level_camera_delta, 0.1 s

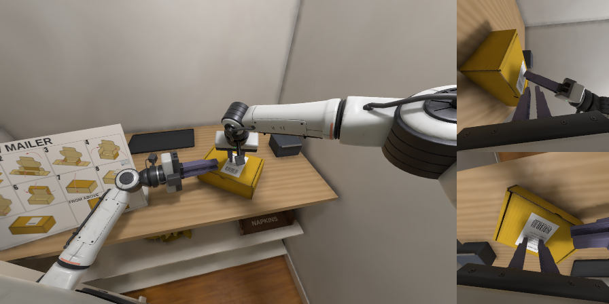R 31 418 435, 4 91 41, -100 0 9, 28. L -51 390 377, 91 13 38, 7 -98 16, 13. Base. Head 14 41. Camera 1371, 0 66 75, 100 0 0

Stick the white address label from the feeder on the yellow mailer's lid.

R492505482500500500500 L500500500500500500500 B500500500
